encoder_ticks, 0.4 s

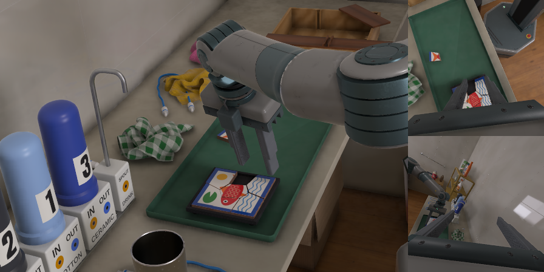R joints 63 31 -13 140 -113 87 7, 544 -101 485, 67 72 -21, 73 -56 40, 128. L joints 86 50 -97 103 -80 74 -67, 566 236 58, -12 -24 -96, -89 46 0, 51. Torso joints 558. Base. Camera 430 1235 739, 19 -83 -52, -98 -17 -9
2768,2402,1902,3635,761,3041,2127,128,3029,2615,945,3219,1135,2891,1288,51,558,0,0,2048

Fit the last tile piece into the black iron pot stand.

2767,2402,1903,3636,761,3040,2127,128,3068,2427,917,3162,1062,2919,1424,51,558,0,0,2048
